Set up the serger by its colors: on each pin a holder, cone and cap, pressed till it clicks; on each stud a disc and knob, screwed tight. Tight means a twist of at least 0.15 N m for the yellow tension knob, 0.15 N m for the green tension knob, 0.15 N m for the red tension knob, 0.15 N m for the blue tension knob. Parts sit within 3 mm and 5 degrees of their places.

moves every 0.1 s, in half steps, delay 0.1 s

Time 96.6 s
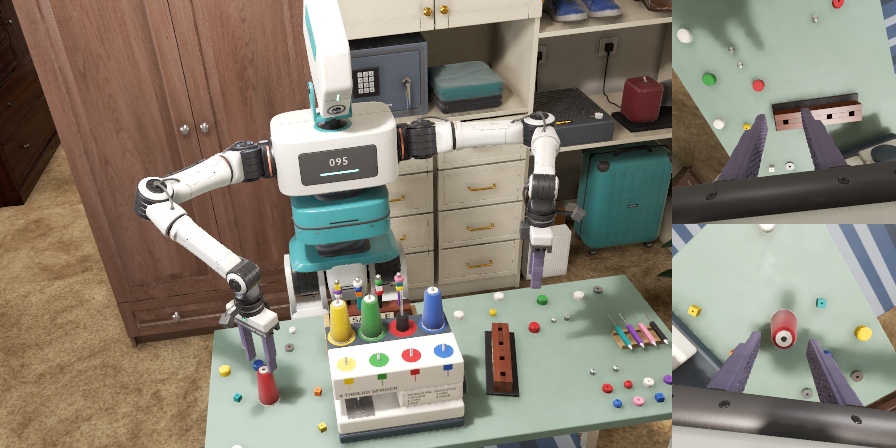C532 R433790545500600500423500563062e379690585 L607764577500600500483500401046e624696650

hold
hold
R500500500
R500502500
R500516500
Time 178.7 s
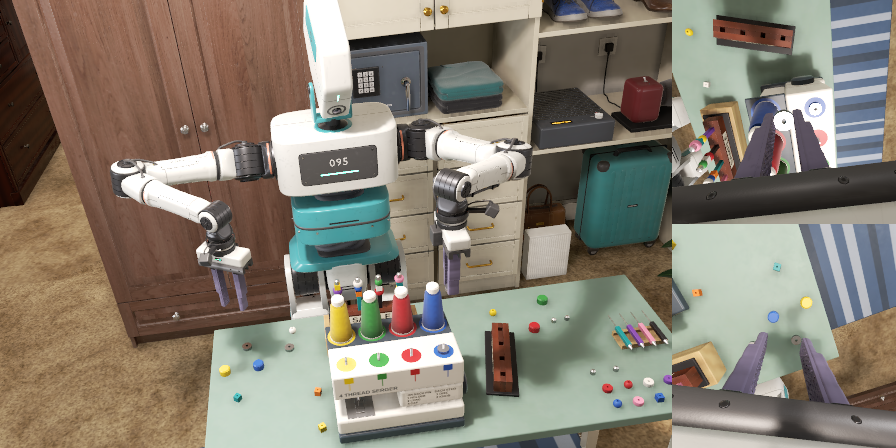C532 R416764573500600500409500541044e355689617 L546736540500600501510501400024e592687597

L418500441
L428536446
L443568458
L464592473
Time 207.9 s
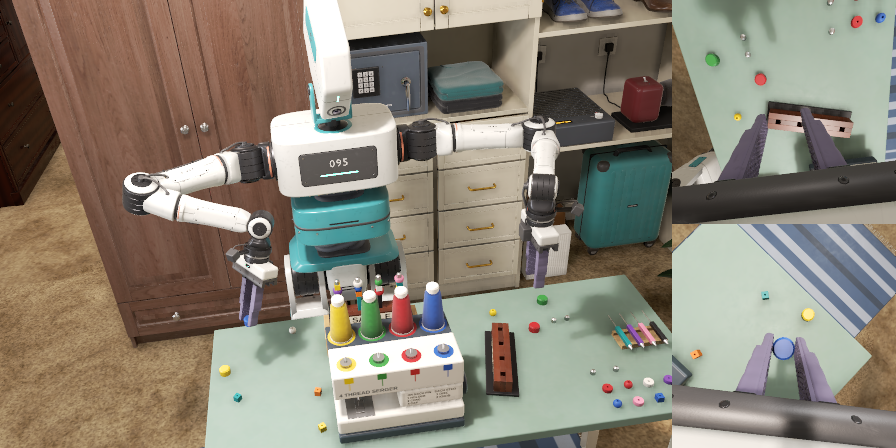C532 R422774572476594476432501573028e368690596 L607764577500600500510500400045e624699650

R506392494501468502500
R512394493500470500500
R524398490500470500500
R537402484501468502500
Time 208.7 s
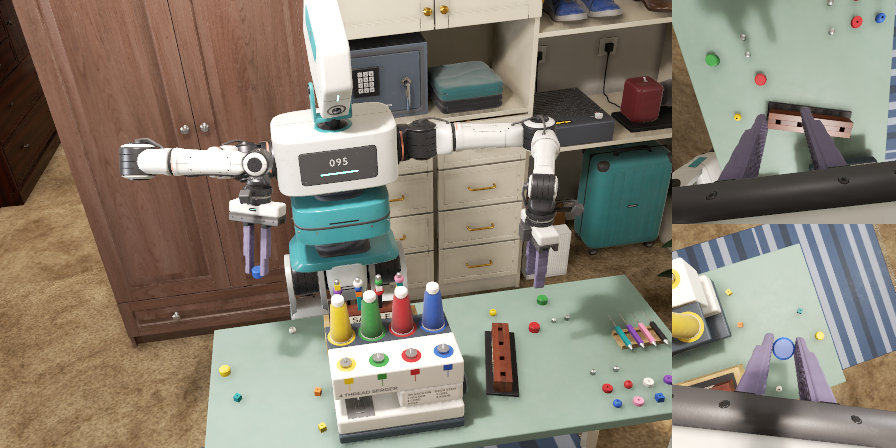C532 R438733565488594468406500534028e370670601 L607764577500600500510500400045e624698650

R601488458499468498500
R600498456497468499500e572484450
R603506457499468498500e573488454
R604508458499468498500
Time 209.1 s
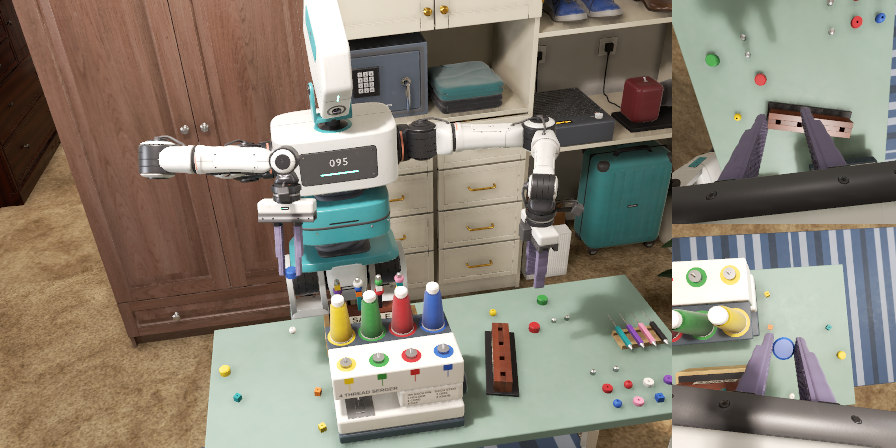C532 R460731556496594466400499510028e386665590 L607764577500600500510500400045e624698650

R603510457499468498500
R603510457499468498500
R601510458499468498500
R601508458499468498500
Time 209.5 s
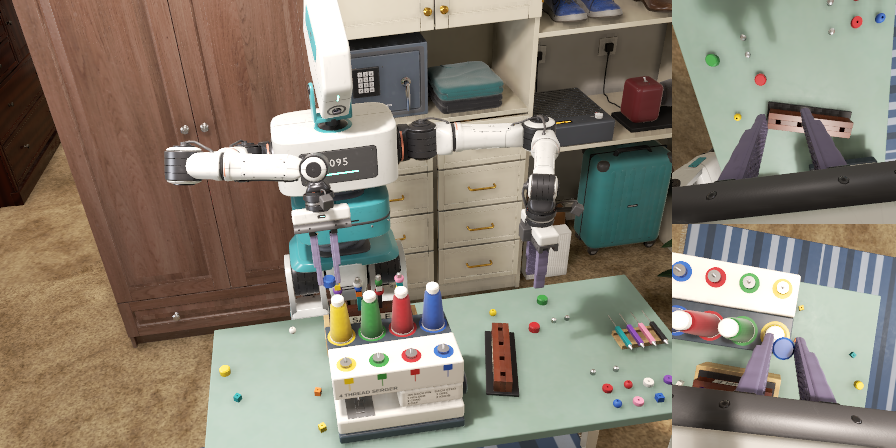C532 R483733548504594467401499486028e403665581 L607764577500600500510500400045e624698650

R603508457499468498500
R603510457499470498500e578516481
R600510456496470498500
R600510456496468498500
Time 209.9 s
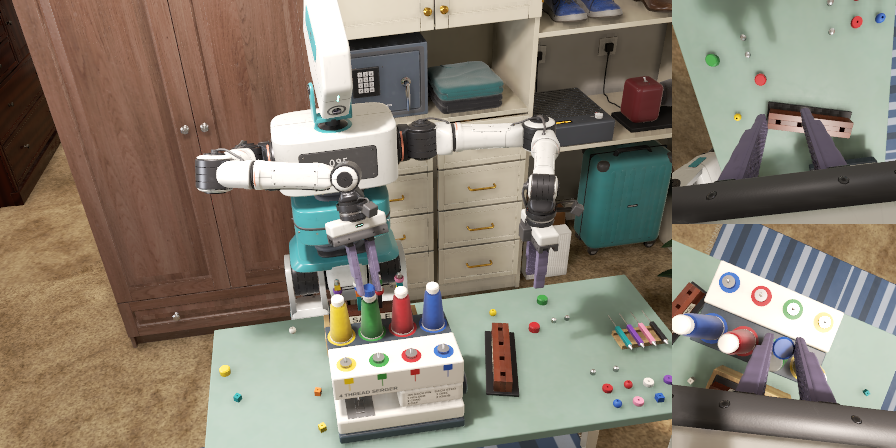C532 R508735538513594469408500460028e425670574 L607764577500600500510500400045e624698650

R601516458499468498500
R599522459499468498500
R597530458497470499500
R590542460497470499500
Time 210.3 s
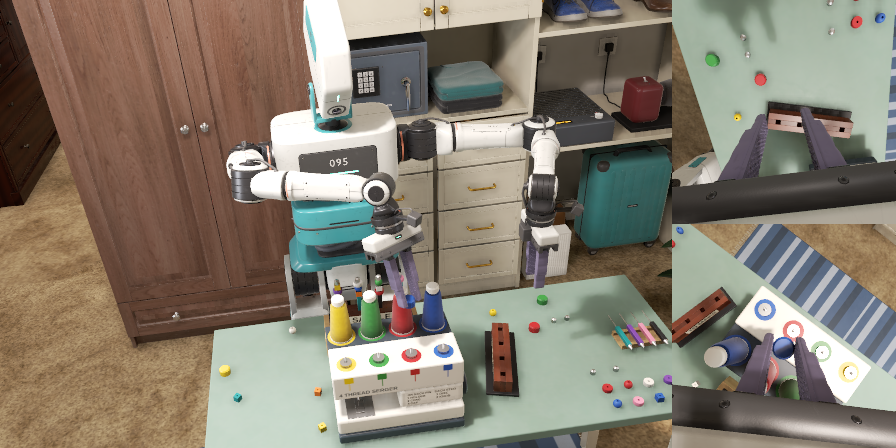C532 R530739529520594474421500439028e446678574 L607764577500600500510500400045e624698650

R576562466497468499500
R558578473497470499500
R532576482497480499500
R511564491499488498500
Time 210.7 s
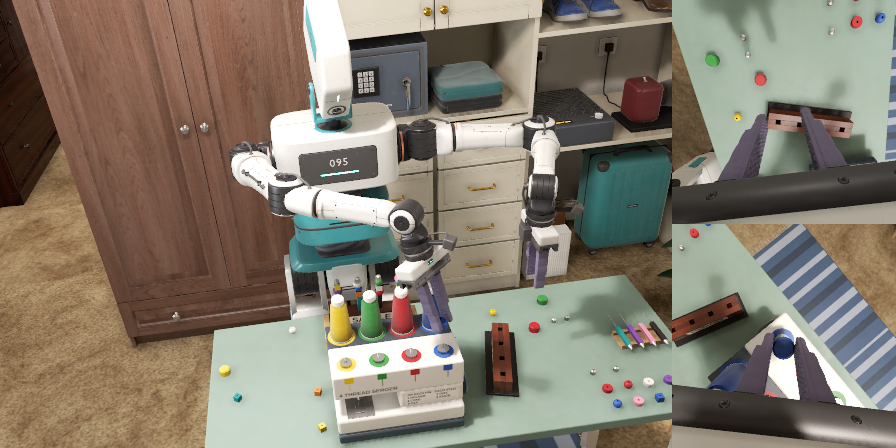C532 R543752525525594478434500425028e459688577 L607764577500600500510500400045e624698650

R500538496
hold
hold
R500500500
R500502500
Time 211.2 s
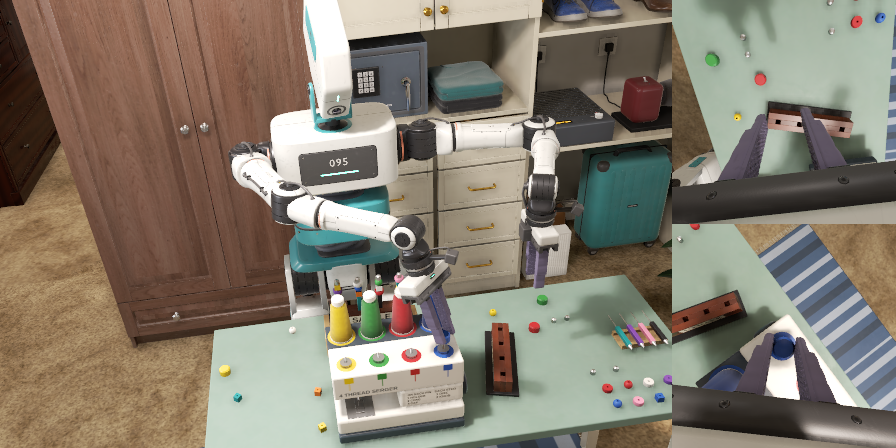C532 R543758524526594479437500423028e460693577 L607764577500600500510500400045e624698650

R500506500
R500514500
R500518500
R500520500
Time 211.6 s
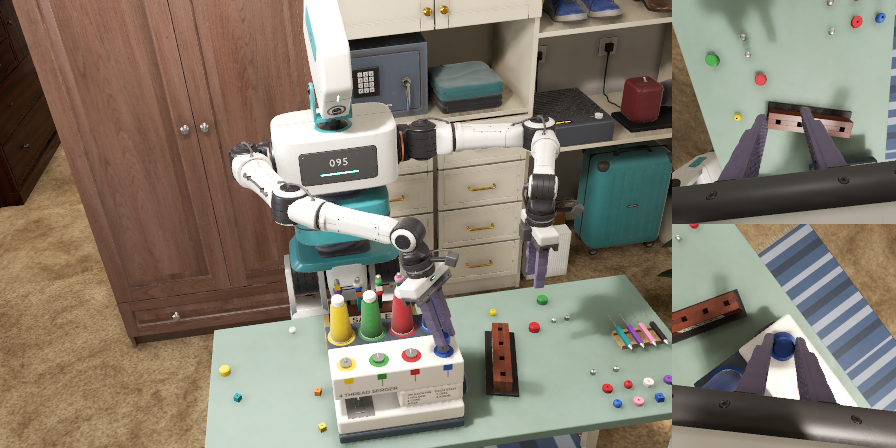C532 R543761524527594479437500423028e460695577 L607764577500600500510500400045e624698650

R500518500
R500516500
hold
hold
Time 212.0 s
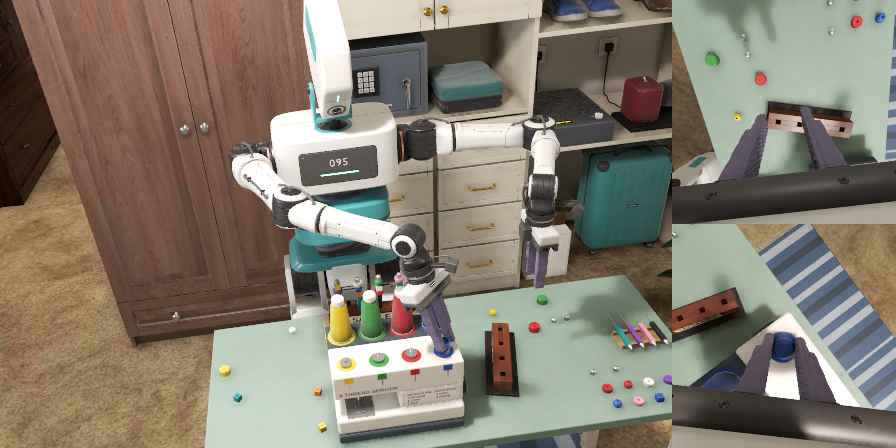C532 R543764524526594479437500423028e460696576 L607764577500600500510500400045e624698650

R500502500500500500510
hold
hold
hold
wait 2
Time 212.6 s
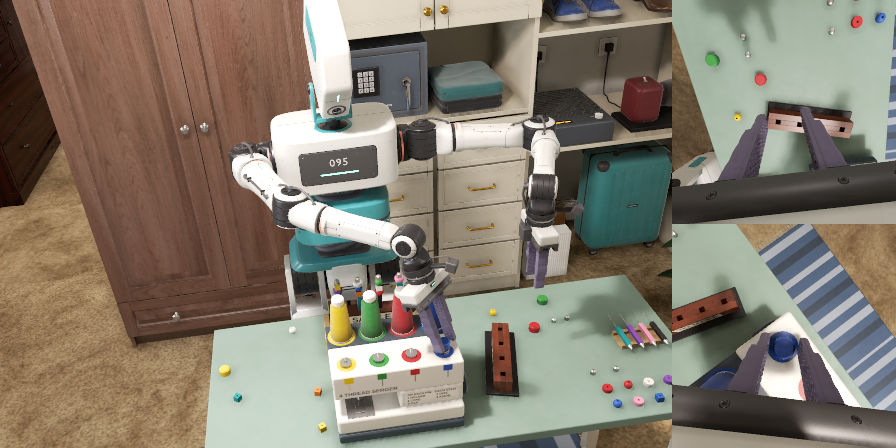C532 R543764524526594479437500423038e460696576 L607764577500600500510500400045e624698650

R500494500 L496500498500496500500
R500472500500502500500 L481498486500476500500
R496446500501506502500 L466494472500456500500
R483422503502508503500 L454492465500442500500
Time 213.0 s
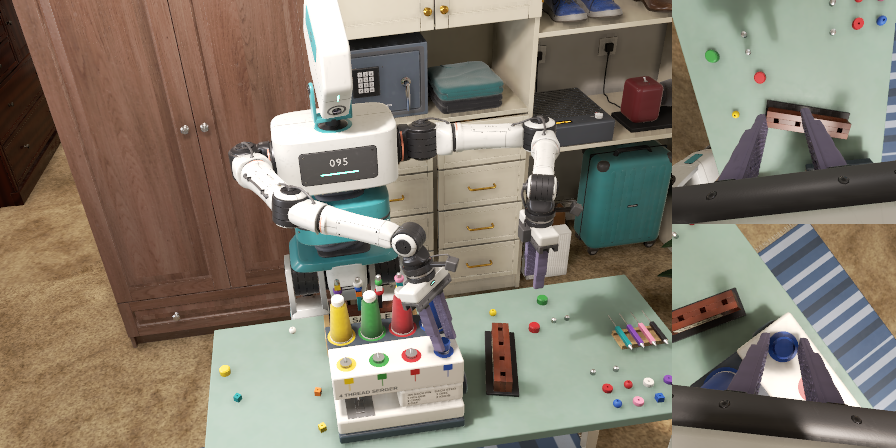C532 R543762524526594478436500423038e460695577 L605764576500600500517500401045e623698648

R470406509503512505500 L449492461500436500500
R449410516505514504500 L447492458500434500500
R428424521505514504507 L447492458498432501500
R413442527505514504500 L446492459498432501500
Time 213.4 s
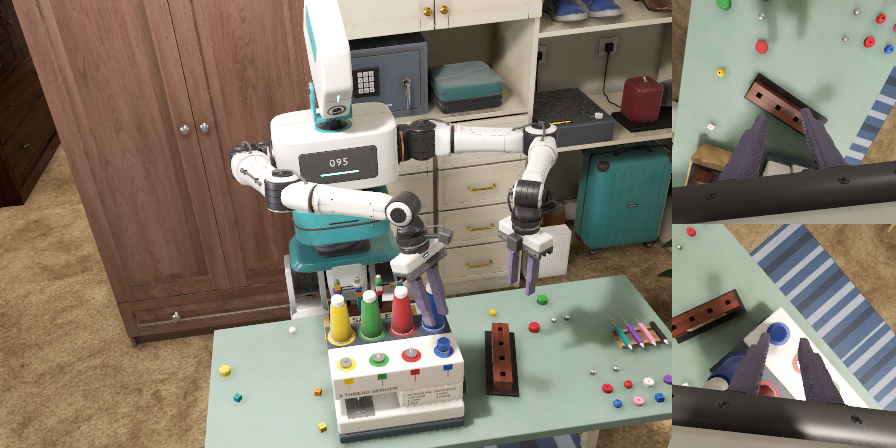C532 R537743526522595478430500429038e456684576 L595762567500600501559500419045e621697637

R403462533506514506500 L446492459498434501500
R396480535508514505500e400470492 L447492458500434500500
R394492534508514505500e397476498 L447492458500432500500
R391502533508514505500 L447490458497432499500
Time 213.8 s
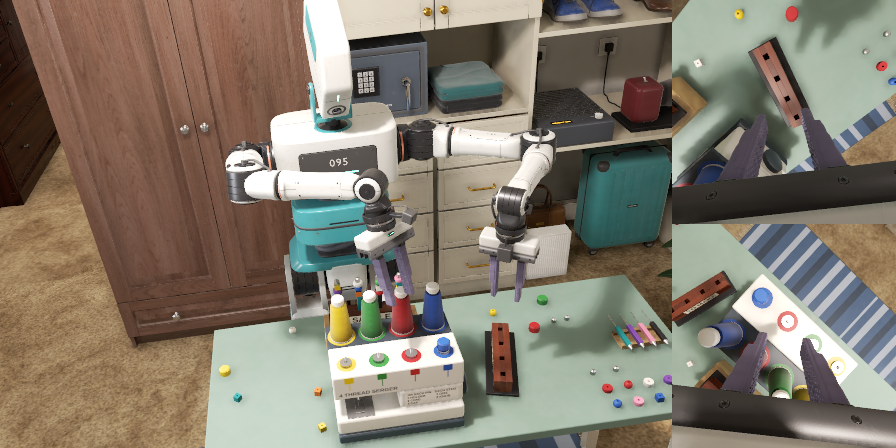C532 R516734532517596479423500437045e435675573 L583760558500600501591500458045e616696625

R390506536506514506500 L448490459497432499500
R391508538506514506500 L448492459498432501500
R392508535508514505500 L448492459500432500500
R392506535508514505500 L448492459500434500500
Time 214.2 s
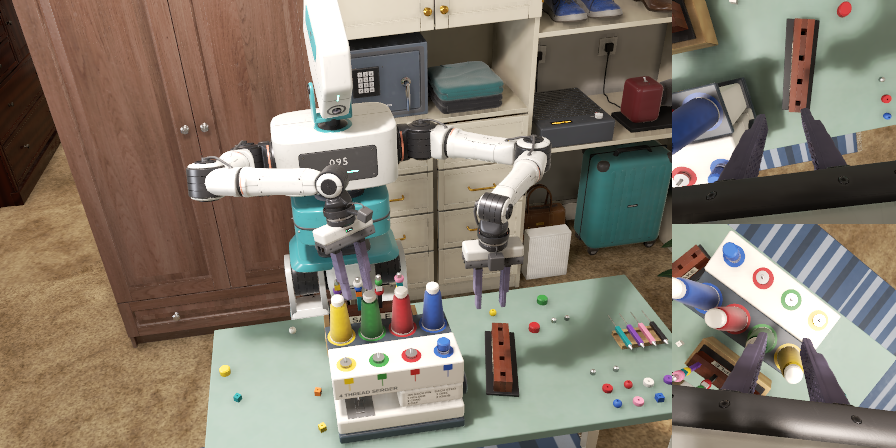C532 R493734540512597481416499445045e413673575 L572758549500600500600500509045e610695614

R392506535508514505500e410500533 L447492458498434501500
R393506537508514505500e411502539 L447492458498432501500
R393506537507514503500e413510543 L448492459500432500500
R392508535508514505500e416516546 L448494459499434498500
